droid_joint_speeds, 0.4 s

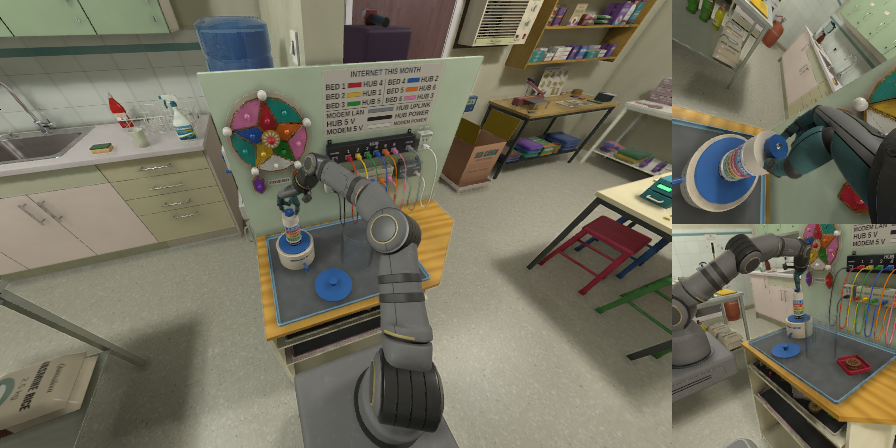R joints 26 56 56 57 -17 57 -48, 630 102 257, 2 1 -100, 54 84 2, 19, tips 13 17 104, 13 62 105, 5 36 62. Torso joints 570. Base. Head -18 44. Camera 19 133 766, 68 -22 -70, -31 -95 0

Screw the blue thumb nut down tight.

[-0.58, -1.00, -1.19, 1.00, -0.31, -1.10, 2.68, 0.83, -0.001, 0.006, -0.002, 0.000, -0.006, -0.002, 0.000, 0.000, 0.000, -0.001, 0.000, 0.000, 0.000, 0.00, 0.00]
